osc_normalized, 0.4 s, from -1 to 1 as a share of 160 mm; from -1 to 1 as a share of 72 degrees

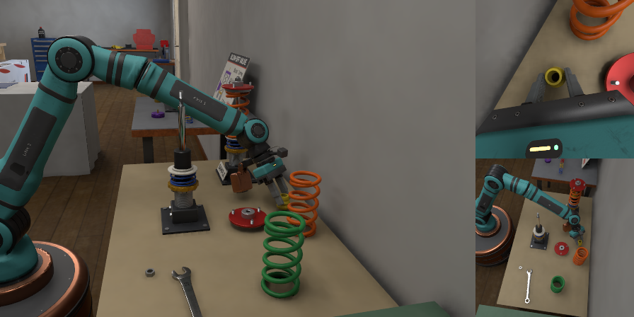R 844 -423 34, 24 -49 -84, -89 -45 0, 38. Camera 193 -1256 529, 47 82 -33, 87 -49 3

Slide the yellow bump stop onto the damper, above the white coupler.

[-0.223, 0.053, 0.447, 0.011, 0.000, -0.067, 0.36]
